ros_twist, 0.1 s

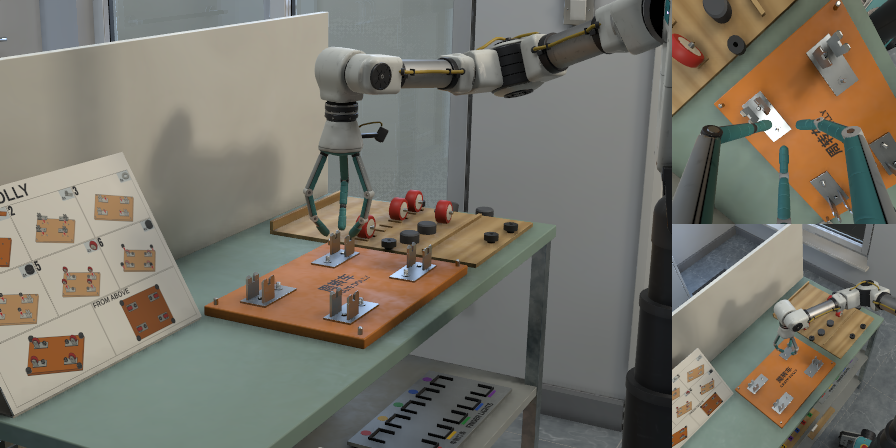R 593 -179 89, 0 0 -100, -12 99 0, 42, tips 0 -28 200, 24 14 199, -23 13 199. Base. Camera 143 1662 636, 23 -93 -27, -97 -24 0

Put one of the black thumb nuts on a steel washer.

twist: {linear: {x: -0.091, y: -0.224, z: -0.006}, angular: {x: 0.01, y: 0.00, z: 0.05}}
gripper: {position: 0.042}
thumb: {thumb_x: 0.000, thumb_y: 0.000, thumb_z: 0.000}
index: {index_x: 0.000, index_y: 0.000, index_z: 0.000}
middle: {middle_x: 0.000, middle_y: 0.000, middle_z: 0.000}
cmd_vel: {linear: {x: 0.000, y: 0.000}, angular: {z: 0.00}}
